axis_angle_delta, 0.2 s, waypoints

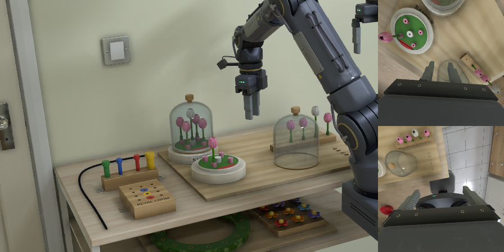R 377 -7 342, 0 0 -100, 0 -100 0, 110. L 482 328 167, -1 0 -100, 69 -72 -1, 34. Base. Camera -1097 894 673, 93 -22 -30, -25 -97 -7

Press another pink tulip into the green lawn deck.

right position: 0.0 -0.1 0.0; rotation: 0.90 -0.44 -0.05 0.1
left position: 4.1 -8.9 -0.5; rotation: 0.15 -0.92 -0.35 0.3
base: 0.0 0.0 0.0
